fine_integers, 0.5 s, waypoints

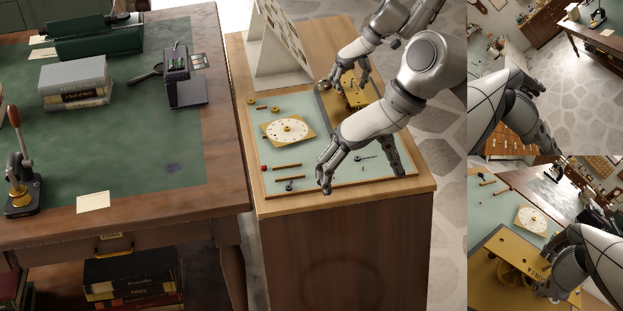R 473 -556 93, 2 -2 -100, 100 -3 3, 43, tips 14 21 134, 25 80 135, 7 80 136, -12 47 60. L 633 236 435, 0 0 -100, -100 0 0, 104, tips 9 10 133, 25 -112 135, 6 -113 135, -11 -113 131. Base. Camera 837 1111 1172, 0 -80 -60, -99 10 -13
47272,-55638,9348,22331,21636,43,4289,1373,2101,13397,2529,7983,13511,684,8036,13553,-1154,4698,6006,63323,23575,43493,22194,-22217,-37,10370,876,997,13307,2488,-11245,13485,649,-11257,13531,-1133,-11326,13128,0,0,0

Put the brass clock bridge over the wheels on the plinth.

47221,-55677,8256,22326,21628,44,2832,1372,3499,13097,2533,7376,13406,615,7327,13314,-1107,4646,6046,63315,23618,43491,22191,-22219,-12,10370,876,997,13307,2488,-11245,13485,649,-11258,13531,-1132,-11326,13128,8,30,1
